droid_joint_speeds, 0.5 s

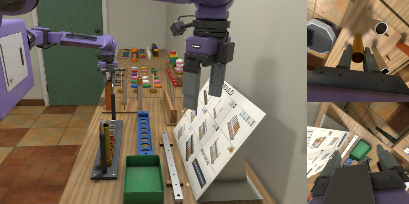R joints 135 31 32 63 104 104 -153, 602 -349 329, 0 0 -100, -77 -64 0, 94. L joints 141 95 33 113 -63 -105 -21, 407 447 123, 0 0 -100, 96 27 0, 31. Torso joints 761. Base. Camera 408 -809 498, 17 92 -35, 98 -18 2

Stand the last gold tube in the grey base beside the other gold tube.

[-0.01, 0.00, 0.00, -0.02, 0.00, 0.00, -0.01, 0.00, 0.06, -0.33, 0.15, -0.04, 0.40, -0.14, 0.22, 0.79, 0.000, 0.000, 0.000, 0.000]
